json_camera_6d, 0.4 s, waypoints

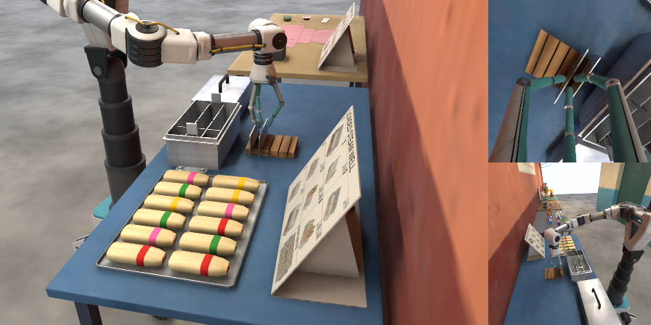R 62 -129 1454, 2 87 49, -98 -9 20, 21, tips 0 -17 199, 15 8 199, -15 8 199. Base. Camera 689, -1 -87 -49
{"arm": {"position": [0.062, -0.129, 1.454], "rotation": [-0.216, 0.482, -0.849, -0.976, -0.091, 0.196], "gripper": 0.021, "thumb": [0.000, -0.017, 0.199], "index": [0.015, 0.008, 0.199], "middle": [-0.015, 0.008, 0.199]}, "base": [0.000, 0.000, 0.000]}

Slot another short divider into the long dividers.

{"arm": {"position": [0.062, -0.110, 1.465], "rotation": [-0.215, 0.477, -0.852, -0.976, -0.093, 0.195], "gripper": 0.021, "thumb": [0.000, -0.016, 0.199], "index": [0.015, 0.009, 0.199], "middle": [-0.015, 0.008, 0.199]}, "base": [0.000, 0.001, 0.000]}
